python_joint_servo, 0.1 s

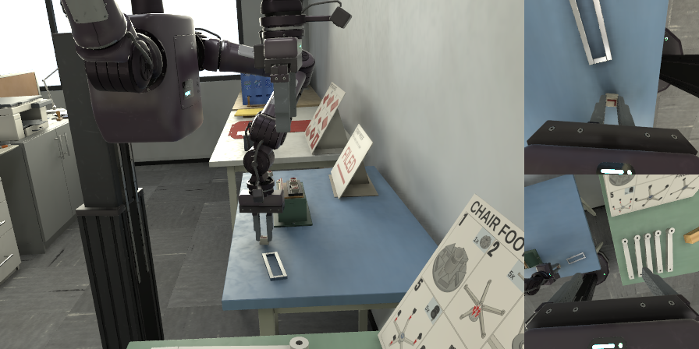R joints -4 136 18 118 -73 45 134, 392 -330 1181, 0 0 -100, 0 -100 0, 110. L joints 79 13 -119 112 -64 -21 95, 282 27 802, 0 0 -100, -100 2 0, 19. Torso joints 770. Base. Camera 464 -1046 1313, -16 94 -30, 99 14 -6
right.servo_j([-0.072, 2.373, 0.315, 2.054, -1.278, 0.779, 2.340])
right.gripper.move(0.110)
left.servo_j([1.384, 0.231, -2.078, 1.949, -1.116, -0.369, 1.663])
left.gripper.move(0.019)
torso.move(0.770)
base.move(0.000, 0.000, 0.000)

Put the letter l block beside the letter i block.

left.servo_j([1.397, 0.236, -2.065, 1.966, -1.133, -0.359, 1.677])
left.gripper.move(0.000)
